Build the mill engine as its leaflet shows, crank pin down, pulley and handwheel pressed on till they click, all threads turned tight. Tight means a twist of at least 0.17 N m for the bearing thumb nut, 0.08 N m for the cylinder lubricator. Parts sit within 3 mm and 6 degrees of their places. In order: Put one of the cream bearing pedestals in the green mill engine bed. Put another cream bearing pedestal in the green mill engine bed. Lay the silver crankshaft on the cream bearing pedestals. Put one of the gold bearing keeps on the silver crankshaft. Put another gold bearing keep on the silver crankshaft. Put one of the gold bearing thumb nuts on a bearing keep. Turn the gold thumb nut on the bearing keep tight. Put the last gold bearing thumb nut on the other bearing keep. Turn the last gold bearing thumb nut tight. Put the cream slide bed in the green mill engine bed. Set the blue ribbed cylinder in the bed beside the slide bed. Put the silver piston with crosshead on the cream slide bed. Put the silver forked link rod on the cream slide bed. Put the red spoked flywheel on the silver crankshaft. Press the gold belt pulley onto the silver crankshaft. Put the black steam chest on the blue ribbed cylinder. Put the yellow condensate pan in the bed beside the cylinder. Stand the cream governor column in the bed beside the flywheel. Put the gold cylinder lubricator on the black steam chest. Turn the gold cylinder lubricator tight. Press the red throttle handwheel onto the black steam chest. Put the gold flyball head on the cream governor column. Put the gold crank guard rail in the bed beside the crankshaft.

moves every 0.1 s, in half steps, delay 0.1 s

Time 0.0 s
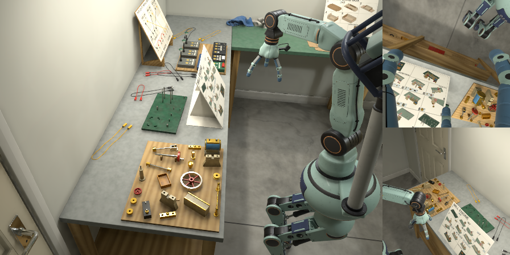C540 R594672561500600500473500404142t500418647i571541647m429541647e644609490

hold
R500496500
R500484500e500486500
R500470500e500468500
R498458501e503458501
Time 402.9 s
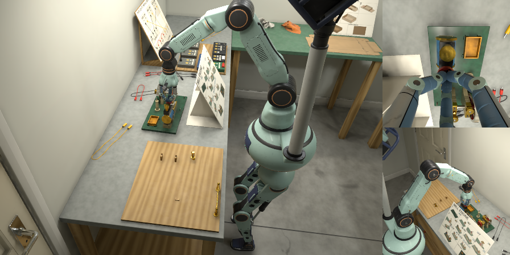C540 R481707550499600499423499563000t500494647i507504647m494504647e551595533

R500516500t500515492i483490489m519488488
R500518500
Rt500511494i488493492m514491491
hold
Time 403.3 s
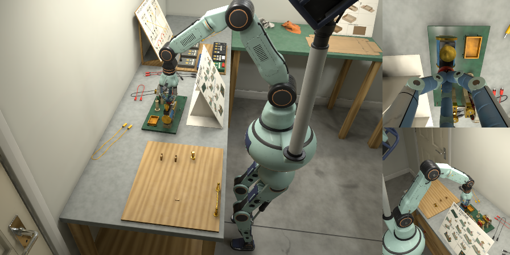C540 R481707551499600499423499563000t500494647i507504646m495504647e551595534

Rt500512494i487492491m515490490
Rt500513493i486492490m516490489
Ri485491490m517489489
R500506500t500509494i489494492m512492491
R500490500t500496498i501501497m499499497
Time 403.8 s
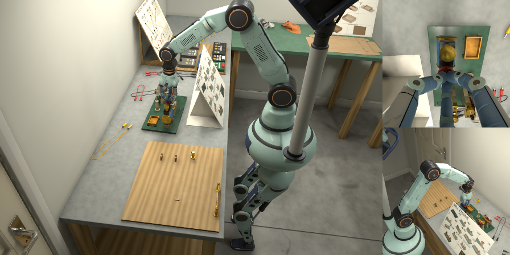C540 R481707551499600499423499563000t500494647i507504646m495504647e551595534

R500472500t500484500i512507500m487506500
R500458500t500483501i514508502m484508501
R500468500t500487501i512507502
hold
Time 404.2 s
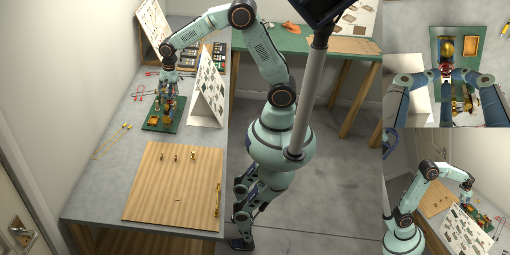C540 R481701551499600499423499563025t500479647i517510646m483509646e553593533

hold
hold
R509492485500496500500t500501500i499500500m501500499
R516486467500492500500t500503499i496498499m505497498
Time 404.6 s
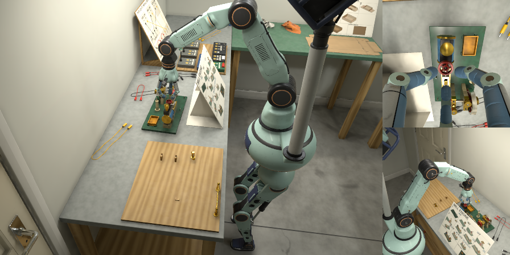C540 R481700550499600499422500563033t500476646i521512647m479512647e554593533

R526492448502488499500t500500501i499500500m501500500
R534506433502482499500t500503499i496498498m505498498
R541520419500474500500t500500501i501500500m499501500
R544530408499466498500m498501501
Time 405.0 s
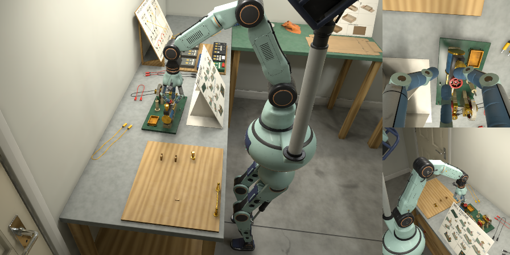C540 R487700538499600500416499554026t500478646i518511645m483510645e559589528

R548538400499458498500t500499500i502501501
R550544398500456500500
R550550400500456500500
R548552400499456498500
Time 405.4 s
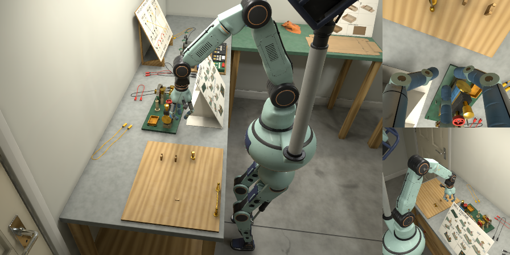C540 R498709516499600501403499525030t500477646i520511646m480512647e562587521

R544552408498458499500
R542552415498464499500
R534546427498474499500
R530542440498480501500
